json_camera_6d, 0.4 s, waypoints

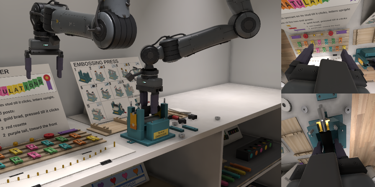R 32 60 1229, -1 98 20, 70 15 -70, 42. L -338 -67 1129, -8 96 27, 88 -6 46, 94. Base. Camera 413, 1 -98 -20
{"right": {"position": [0.032, 0.060, 1.229], "rotation": [0.714, -0.133, 0.688, 0.700, 0.145, -0.699], "gripper": 0.042}, "left": {"position": [-0.338, -0.067, 1.129], "rotation": [-0.460, -0.274, 0.845, 0.885, -0.057, 0.463], "gripper": 0.094}, "base": [0.000, 0.000, 0.000]}

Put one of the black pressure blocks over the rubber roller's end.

{"right": {"position": [0.038, 0.002, 1.225], "rotation": [0.713, -0.132, 0.689, 0.702, 0.145, -0.698], "gripper": 0.039}, "left": {"position": [-0.338, -0.067, 1.128], "rotation": [-0.460, -0.274, 0.845, 0.885, -0.057, 0.463], "gripper": 0.094}, "base": [0.000, 0.000, 0.000]}
